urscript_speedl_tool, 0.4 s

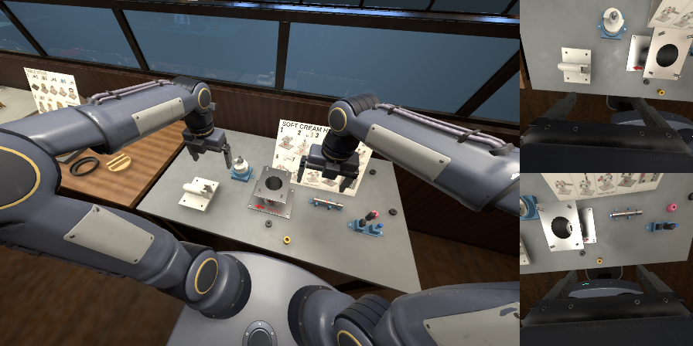R 176 414 284, 0 100 0, 96 0 -28, 110. L -157 428 381, 0 100 0, 96 0 -28, 110. Base. Camera 743, 0 79 61, 100 0 0

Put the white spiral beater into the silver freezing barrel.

speedl(in_tool([-0.073, -0.038, 0.212, -0.01, -0.01, 0.00]), a=5) # right
rq_move(104) # right
speedl(in_tool([0.206, 0.009, 0.124, 0.00, 0.01, 0.00]), a=5) # left
rq_move(131) # left
set_base([0.000, 0.000, 0.000])
